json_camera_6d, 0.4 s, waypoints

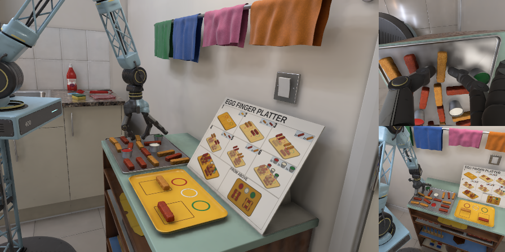R -239 44 1237, 0 96 29, 95 -9 29, 26, tips 0 -26 176, 30 122 159, 0 23 178, -30 125 157. Camera 1277, 5 -96 -27
{"arm": {"position": [-0.239, 0.044, 1.237], "rotation": [-0.305, -0.271, 0.913, 0.952, -0.092, 0.291], "gripper": 0.026, "thumb": [0.000, -0.026, 0.176], "index": [0.030, 0.122, 0.159], "middle": [0.000, 0.023, 0.178], "ring": [-0.030, 0.125, 0.157]}}

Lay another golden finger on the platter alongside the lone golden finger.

{"arm": {"position": [-0.239, 0.047, 1.237], "rotation": [-0.293, -0.266, 0.918, 0.956, -0.093, 0.278], "gripper": 0.003, "thumb": [0.000, -0.019, 0.176], "index": [0.030, 0.125, 0.157], "middle": [0.000, 0.015, 0.178], "ring": [-0.030, 0.125, 0.157]}}
